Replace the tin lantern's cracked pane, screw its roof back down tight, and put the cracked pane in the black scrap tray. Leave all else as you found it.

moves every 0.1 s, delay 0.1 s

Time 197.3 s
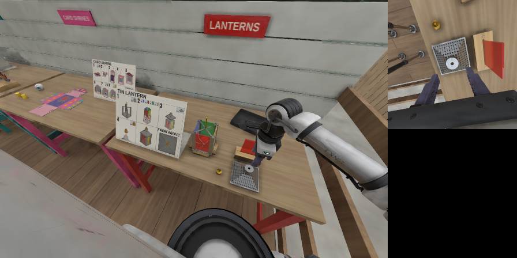C545 R562610321499600501534500594056e598563238

R458478529504499512500
R453491532505499514500
R451499534505499515500
R451501534505500515500
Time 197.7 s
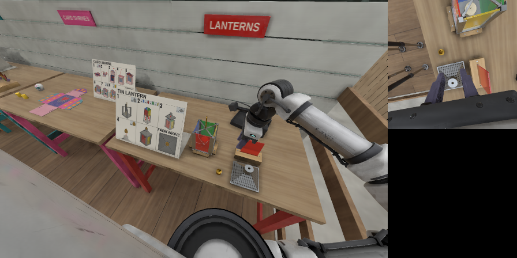C545 R546602332483598506533500594025e598561250

R451502534505500514500
R450502533505500513500
R452502533505500513500
R455502531505500513500
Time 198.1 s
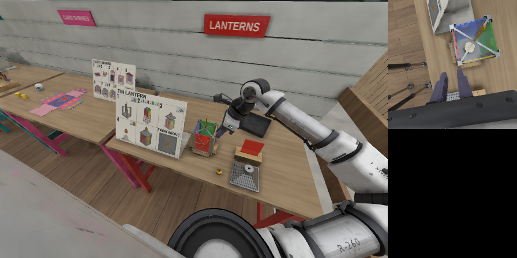C545 R526602346465593512533500594020e597567265

R463502525504500511500
R474501518503500508500
R487500510
R495500504
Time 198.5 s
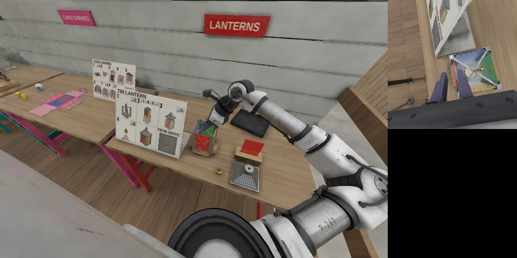C545 R513603355453587516533500594020e595573276

hold
hold
hold
R500509500500500500496
R500519500
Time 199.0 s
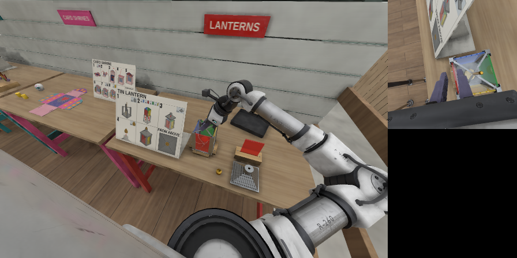C545 R512603355453587517533500594020e594573277

R500527500
R500528500
R499525500
R500522500
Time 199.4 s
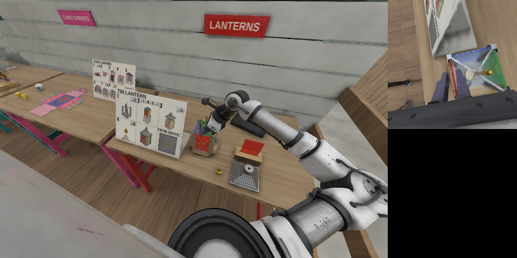C545 R512613355453587516533500594016e595578277

R500519500
R500516500
R500510500
hold
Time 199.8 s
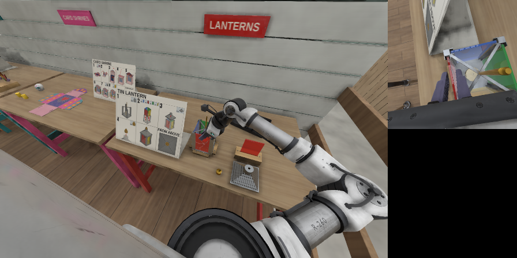C545 R512620355453587516533500594016e595582276

hold
R500500500500500500484
hold
hold
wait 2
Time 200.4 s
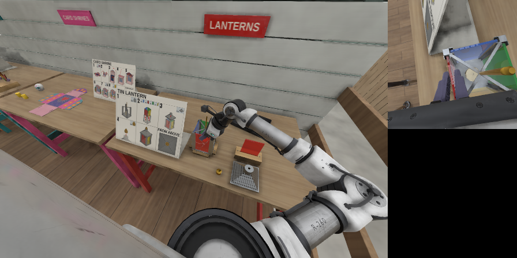C545 R512621355453587516533500594004e595582276

hold
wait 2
R500493500
R500486500
R500475500
